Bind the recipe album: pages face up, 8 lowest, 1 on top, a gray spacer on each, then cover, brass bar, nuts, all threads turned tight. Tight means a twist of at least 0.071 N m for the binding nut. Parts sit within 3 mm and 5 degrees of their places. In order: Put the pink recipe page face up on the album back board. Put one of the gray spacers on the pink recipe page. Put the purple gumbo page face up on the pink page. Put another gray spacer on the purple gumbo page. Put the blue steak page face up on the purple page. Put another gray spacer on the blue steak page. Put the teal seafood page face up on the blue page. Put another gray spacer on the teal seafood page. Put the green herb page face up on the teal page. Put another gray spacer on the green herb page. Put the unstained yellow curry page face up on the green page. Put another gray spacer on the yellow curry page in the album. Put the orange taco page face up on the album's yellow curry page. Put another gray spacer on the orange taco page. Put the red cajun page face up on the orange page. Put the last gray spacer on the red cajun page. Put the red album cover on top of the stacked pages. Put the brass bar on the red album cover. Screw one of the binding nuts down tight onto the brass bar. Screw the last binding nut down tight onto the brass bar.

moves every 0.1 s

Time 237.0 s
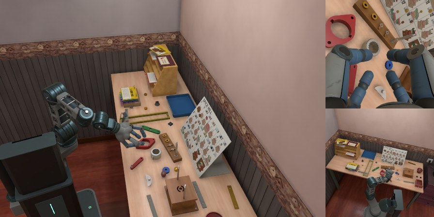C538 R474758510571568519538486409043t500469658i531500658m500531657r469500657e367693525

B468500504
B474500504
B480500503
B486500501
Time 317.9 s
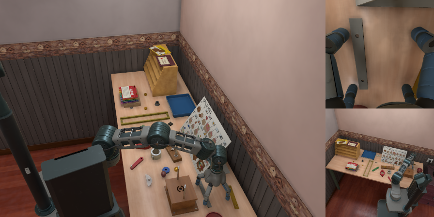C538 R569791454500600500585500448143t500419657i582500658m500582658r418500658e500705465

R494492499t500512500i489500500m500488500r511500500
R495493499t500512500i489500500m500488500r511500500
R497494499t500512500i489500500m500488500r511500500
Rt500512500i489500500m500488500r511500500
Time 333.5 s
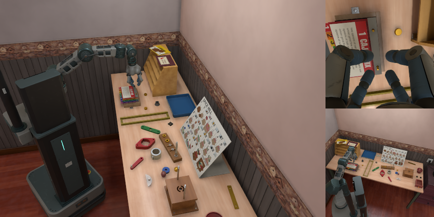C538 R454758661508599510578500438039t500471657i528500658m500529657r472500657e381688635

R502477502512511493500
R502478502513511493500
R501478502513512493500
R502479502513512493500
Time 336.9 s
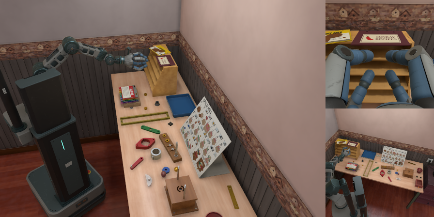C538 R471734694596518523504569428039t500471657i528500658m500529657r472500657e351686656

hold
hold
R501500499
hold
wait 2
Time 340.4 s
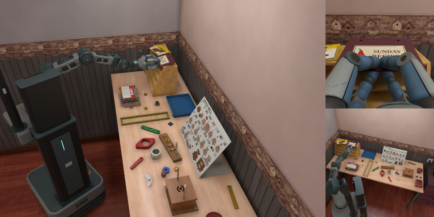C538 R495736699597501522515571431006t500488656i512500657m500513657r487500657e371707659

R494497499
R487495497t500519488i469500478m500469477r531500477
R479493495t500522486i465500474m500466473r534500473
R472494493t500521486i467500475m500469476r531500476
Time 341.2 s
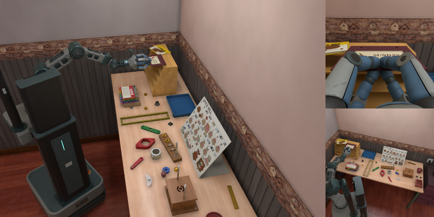C538 R476733695597500523516571431004t500488656i511500657m500511656r489500656e356694658

R463501481
R465502475
R467503469500500501500
R470506462
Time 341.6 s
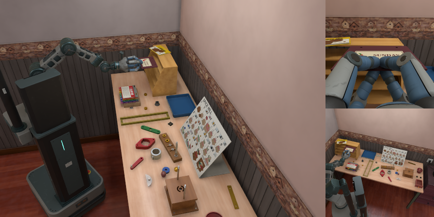C538 R461734686597501523516571431004t500488656i511500657m500511656r489500656e346686653

R471507457499500501500
R471508455499500501500
R471509455500500502500
R470513457500500502500
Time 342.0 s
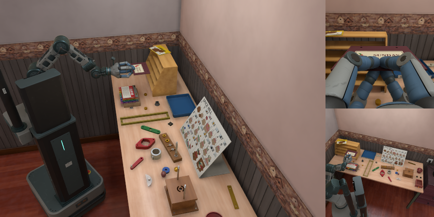C538 R448737668597503523514571431004t500488656i511500657m500511656r489500656e341678642

R469515459499500502500
R467518463499500502500
R466520468500500502500
R466526477500500502500
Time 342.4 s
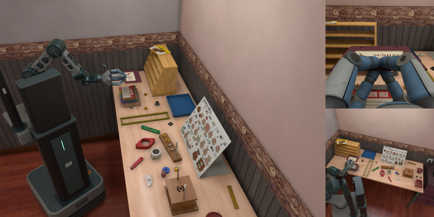C538 R434745653597506523512571430004t500488656i511500657m500511656r489500656e336680629

R468531485499500502500
R472535495499499503500
R475535503t500520487i467499475m501469476r531499476
R480533509500500502500t500517490i471499480m501474481r527499481
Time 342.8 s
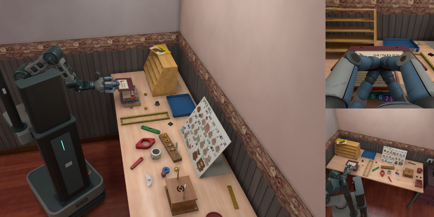C538 R422758650597510524510570430004t500488656i511500657m500511656r489500656e333689623

R485529511499500502500i471499480m501474481r527499481
R490522511i471499480m501473481r527499481
R494515508
R497508504
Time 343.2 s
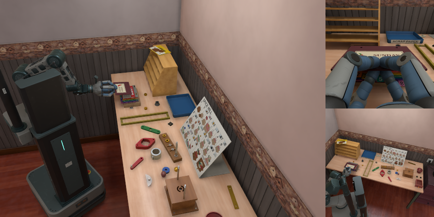C538 R417768654596512524509570429004t500488656i512500657m500511656r489500656e336695626

hold
hold
hold
hold
R505500501i471499480m501473481r527499481
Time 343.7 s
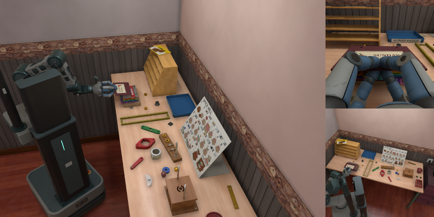C538 R417769655596512524509570429004t500488656i512500657m500511656r489500656e336696626

R511501503500501501500i471499480m501473481r527499481
R518502506i471499480m501473481r527499481
R522502508500502501500i471499480m501473481r527499481
R521502507i471499480m501473481r527499481
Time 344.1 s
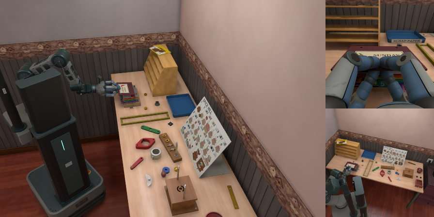C538 R423770656597513522507570429004t500488656i512500657m500511656r489500656e343695630

R517503505i471499480m501473481r527499481
R510505503i471499480m501473481r527499481
R504506502499500500500i471499480m501473481r527499481
R501506501i471498480m501473481r527498480
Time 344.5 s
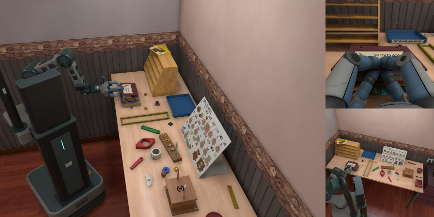C538 R429772658597513521506570429004t500488656i512500657m500511656r489500656e349697632

R500506500i471498480m501473481r527498480
R500505500i471498480m501473481r527498480
R500504500i471498480m501473481r527498481
Ri471498480m502473481r527498481
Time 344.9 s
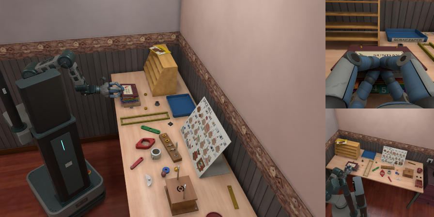C538 R429774658597513521506570428004t500488656i512500657m500511656r489500656e349699632

Rt500518489i469498478m502471479r529498479
Rt500521487i466498474m501468475r532498475
Rt500523485i462498470m501465471r536498471
Rt501525483i461498467m501463469r537498469
R500500500500500501500t500513493i478499486m501479487r521499487
R501498500500500502500t500499500i501500500m500501500r499500500
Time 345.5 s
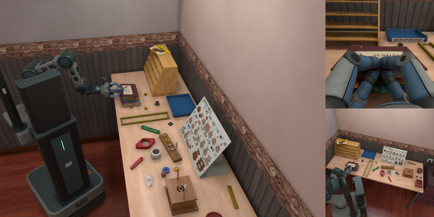C538 R429774658597514521506570429004t500488656i512500657m500511656r489500656e349698632

R502495501500500503500t500498500i502500500m500502500r498500500
R503493501499499503500t500496500i504500500m500504500r496500500
R503493501499499503500t500491500i510500500m500509500r491500500
R502494501500499503500t500489501i512500500m500511501r488500501
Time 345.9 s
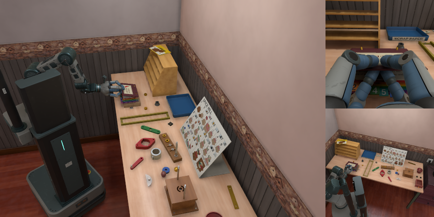C538 R429772658596518522503569428014t500483656i516500657m500516656r484500656e351693633

R502496501m500510501
Rt500497501i504500500m500505501r495500501
R499499497
R499500493i499500500
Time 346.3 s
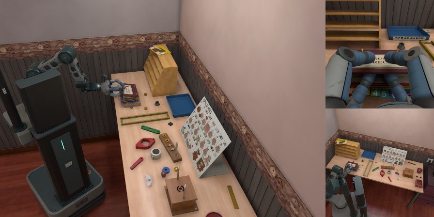C538 R430771658595520522502570428030t500476657i525500657m500525657r475500657e351691632

R499500487m500499500r501500500
R499500481
R498500476
R497500475
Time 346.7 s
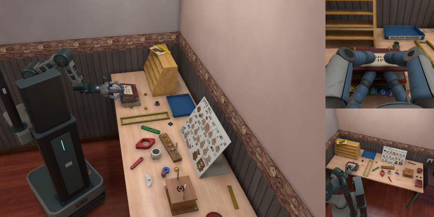C538 R429771651596520522502570428029t500476657i524500657m500524657r476500657e346693625

R497501476
R496502479
R495504482
R493506487
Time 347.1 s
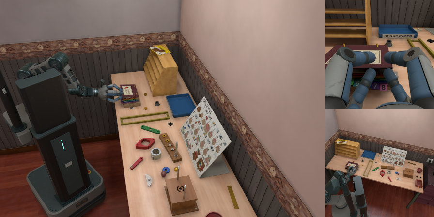C538 R427772642596519522503570428029t500476657i524500657m500524657r476500657e341696617

R493507491
R495505495
R496500498
R496493499
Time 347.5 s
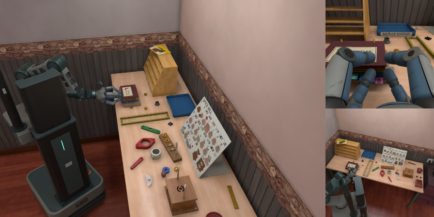C538 R425773639596519522503570428029t500476657i524500657m500524657r476500657e339698615

R495486499
R495481499
R495481499
R496484499500500501500
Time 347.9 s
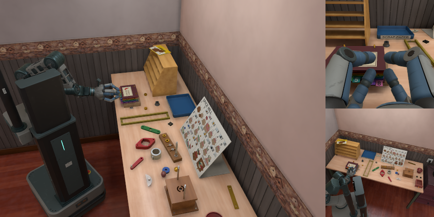C538 R423766639596519522503570428029t500476657i524500657m500524657r476500657e336691615

R498490500
R499496500
hold
hold
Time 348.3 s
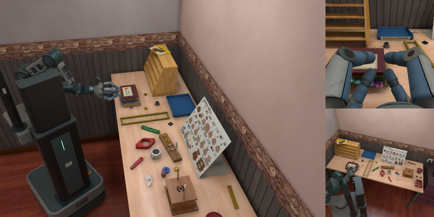C538 R422764639595520522502570428029t500476657i524500657m500524657r476500657e335688615

hold
R501499500t500494500i506500500m500507500r493500500
R500498500t500493500i507500500m500508500r492500500
R500498500
Rt500497500
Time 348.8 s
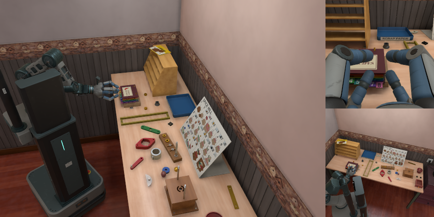C538 R422763639595520522502570428042t500470657i530500657m500530657r470500657e335688615

Rr499500500
hold
hold
R500499502499500500500
R501496510498496500500
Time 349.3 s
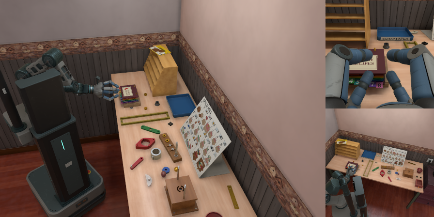C538 R422763639595521523502569428044t500469657i531500657m500532657r468500657e335688615

R502490525496491499500
R501483543493484499500
R498476560489478499500
R492471572485474499500
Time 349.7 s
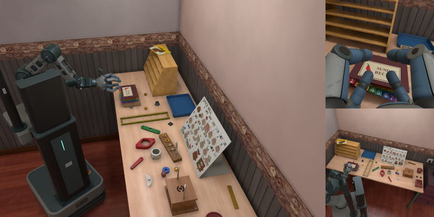C538 R422755660587524543523559423044t500469657i531500657m500532657r468500657e332683621

R483466579482470498500
R473463582480467497500
R462461580478466495500
R453459573476467494500
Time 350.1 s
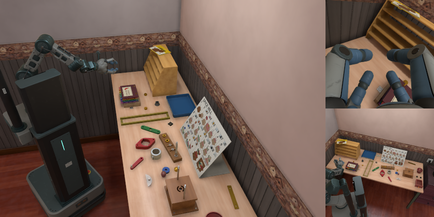C538 R409740695561537570561533428044t500469657i531500657m500532657r468500657e321672631

R446459563475469493500
R443460550476472493500
R444463538478475493500
R447465526480478493500
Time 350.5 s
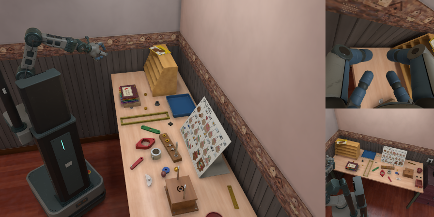C538 R385724715538557573588503452044t500469657i531500657m500532657r468500657e304664635

R453469517483482493500
R461474509487486494500
R471481505490490496500
R482488502493493498500
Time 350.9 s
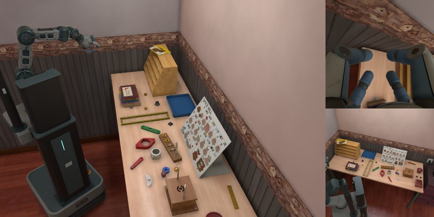C538 R369714719530567568595489470044t500469657i531500657m500532657r468500657e294660634

R492495501
R498499500
R500500500
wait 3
B497500498
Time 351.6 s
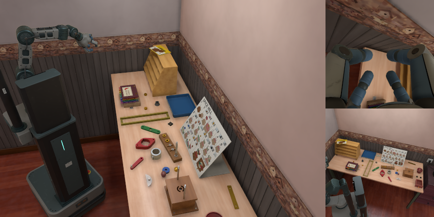C538 R368714719528569567595488472044t500469657i531500657m500532657r468500657e293660634

B491500495
B485500491
B480500487
B474500484
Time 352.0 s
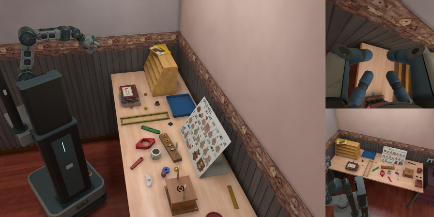C538 R375714713530568566594488469044t500469657i531500657m500532657r468500657e299660630

B468501481
B463501478
B459501477
B454501475
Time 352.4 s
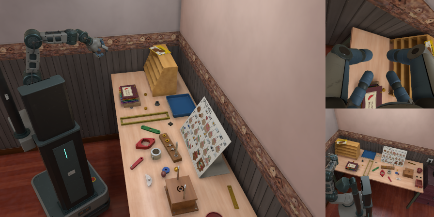C538 R395714697534569564592488463044t500469657i531500657m500532657r468500657e313660619

R501500499 B450501471
B446502469
B442502467
B438502466
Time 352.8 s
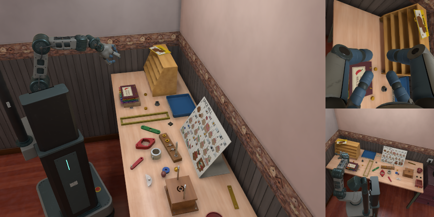C538 R422714670540569561588488455044t500469657i531500657m500532657r468500657e332660600

B436502465
B434502462
B431503461
B429503460
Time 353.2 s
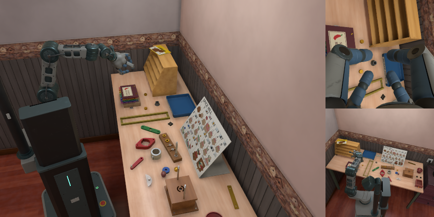C538 R450714634547569556582488445044t500469657i531500657m500532657r468500657e353660575

B429503461
B428503461
B428503460
B428503460
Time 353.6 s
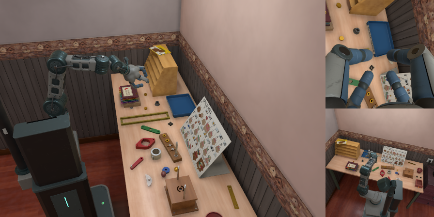C538 R477714591554569549575488435044t500469657i531500657m500532657r468500657e373660545

B429503460
B430503461
B432503462
B434503464
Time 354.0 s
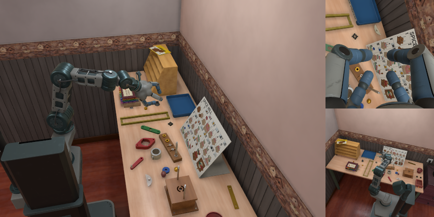C538 R497714546559569542566488426044t500469657i531500657m500532657r468500657e388660514

B437502466
B440502468
B443502468
B447502469
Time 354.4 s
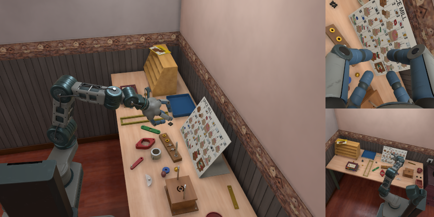C538 R510714506564568536558488419044t500469657i531500657m500532657r468500657e398660485

B451502473
B455502476
B460501479
B465501482
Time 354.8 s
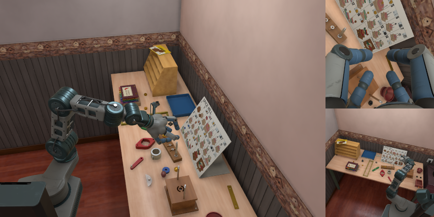C538 R516714474566568530551489415044t500469657i531500657m500532657r468500657e404660463

R499500502 B470501484
B476501487
B481501491
B487501494
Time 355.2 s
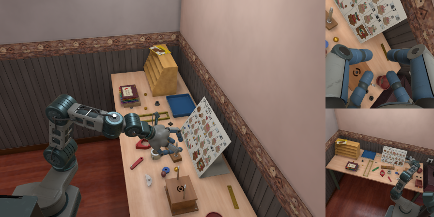C538 R519714457568568527547488413044t500469657i531500657m500532657r468500657e406660450

B493501497
B498501497
B503501491
B507500482
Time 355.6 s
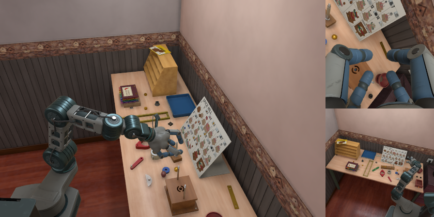C538 R519714455568568527547488412044t500469657i531500657m500532657r468500657e406660449

B510500470
R501500500 B513500460
R501500499 B517500453
B520499445
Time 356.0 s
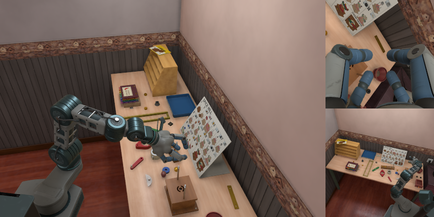C538 R525714446570568520538488408044t500469657i531500657m500532657r468500657e411660452

R500500500 B523499437
B525499430
B527498425
B529498419
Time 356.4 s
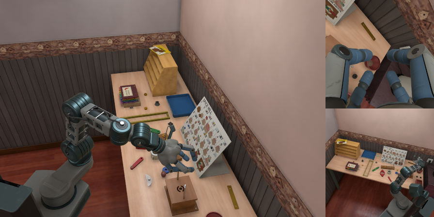C538 R532714429573568507520488403044t500469657i531500657m500532657r468500657e422660455

B530497416
R500500500 B531497415
R500500499 B532497414
B532497416
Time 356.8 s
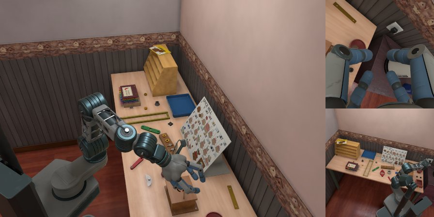C538 R537714404572568489495488401044t500469657i531500657m500532657r468500657e436660457

B532497416
B531497420
B529497424
B528497429
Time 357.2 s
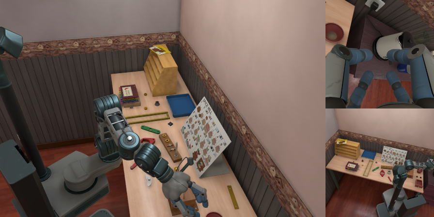C538 R535714379567569472472488405044t500469657i531500657m500532657r468500657e451660454

B526497435
B523497442
B520498450
R500500500 B517498459
